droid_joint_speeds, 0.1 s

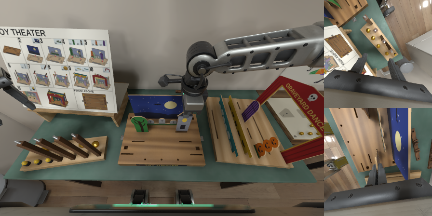R joints 98 32 -105 116 -89 78 -6, 364 -86 173, 0 0 -100, 100 -1 0, 3. L joints 123 93 -104 128 -80 106 -99, 290 374 283, 0 0 -100, -71 71 0, 60. Torso joints 420. Base. Head 0 52. Camera 115 0 526, 61 0 -79, 0 -100 0

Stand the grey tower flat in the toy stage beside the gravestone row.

[-0.01, 0.01, -0.01, -0.01, -0.01, -0.01, -0.01, 1.00, 0.00, -0.01, 0.00, 0.00, 0.00, 0.00, 0.00, 0.46, 0.000, 0.000, 0.000, 0.00, 0.00, 0.00]
